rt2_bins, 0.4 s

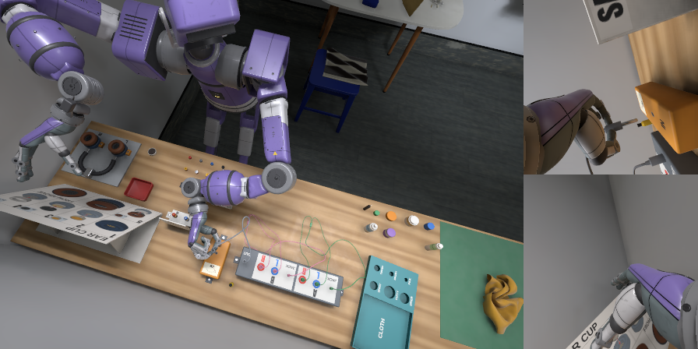R 529 -230 388, 73 27 -63, 44 -89 12, 96, tips 15 -12 123, 21 106 124, 4 106 125, -13 107 122. L 583 179 130, 40 88 -27, -92 38 -11, 2, tips 19 -34 106, 20 -57 107, 6 -45 63, -10 -43 55. Base. Camera 615 303 961, -38 -6 -92, -27 96 5

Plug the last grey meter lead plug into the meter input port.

0 128 128 128 128 128 128 0 128 128 128 128 128 128 128 128 128 128 128 128 128 129 120 125 126 128 255 129 126 127 128 129 128 128 128 128 128 128 128 128 128 128
